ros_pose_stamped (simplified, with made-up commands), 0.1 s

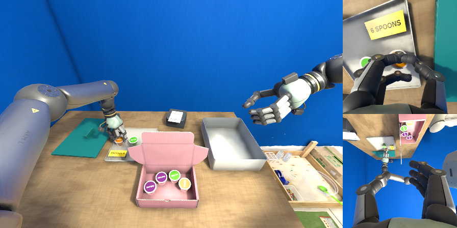R 550 -181 365, -13 81 -57, -99 -17 -1, 42, tips 0 -31 145, 23 29 147, 0 29 147, -23 29 147. L 634 401 50, -13 -10 -99, 18 98 -12, 59, tips 0 34 145, 23 18 116, 0 -43 147, -23 19 115. Base. Camera 143 15 616, 80 13 -59, 17 -99 0
right_pose: {position: {x: 0.5497, y: -0.1810, z: 0.3648}, orientation: {x: -0.680, y: 0.569, z: 0.349, w: 0.303}}
right_gripper: {position: 0.0420}
right_thumb: {thumb_x: 0.0000, thumb_y: -0.0306, thumb_z: 0.1448}
right_index: {index_x: 0.0230, index_y: 0.0290, index_z: 0.1468}
right_middle: {middle_x: 0.0000, middle_y: 0.0291, middle_z: 0.1468}
right_ring: {ring_x: -0.0230, ring_y: 0.0291, ring_z: 0.1468}
left_pose: {position: {x: 0.6341, y: 0.4011, z: 0.0502}, orientation: {x: -0.095, y: -0.992, z: 0.054, w: 0.059}}
left_gripper: {position: 0.0594}
left_thumb: {thumb_x: 0.0000, thumb_y: 0.0344, thumb_z: 0.1449}
left_index: {index_x: 0.0230, index_y: 0.0185, index_z: 0.1159}
left_middle: {middle_x: 0.0000, middle_y: -0.0427, middle_z: 0.1470}
left_ring: {ring_x: -0.0230, ring_y: 0.0188, ring_z: 0.1155}
base: {forward: 0.0000, left: 0.0000, turn_left: 0.000}

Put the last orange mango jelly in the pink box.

right_pose: {position: {x: 0.5496, y: -0.1813, z: 0.3652}, orientation: {x: -0.680, y: 0.569, z: 0.349, w: 0.303}}
right_gripper: {position: 0.0422}
right_thumb: {thumb_x: 0.0000, thumb_y: -0.0309, thumb_z: 0.1447}
right_index: {index_x: 0.0230, index_y: 0.0292, index_z: 0.1464}
right_middle: {middle_x: 0.0000, middle_y: 0.0292, middle_z: 0.1464}
right_ring: {ring_x: -0.0230, ring_y: 0.0292, ring_z: 0.1464}
left_pose: {position: {x: 0.6342, y: 0.4012, z: 0.0402}, orientation: {x: -0.095, y: -0.992, z: 0.054, w: 0.060}}
left_gripper: {position: 0.0593}
left_thumb: {thumb_x: 0.0000, thumb_y: 0.0342, thumb_z: 0.1450}
left_index: {index_x: 0.0230, index_y: 0.0186, index_z: 0.1157}
left_middle: {middle_x: 0.0000, middle_y: -0.0429, middle_z: 0.1470}
left_ring: {ring_x: -0.0230, ring_y: 0.0189, ring_z: 0.1155}
base: {forward: 0.0001, left: 0.0000, turn_left: 0.000}
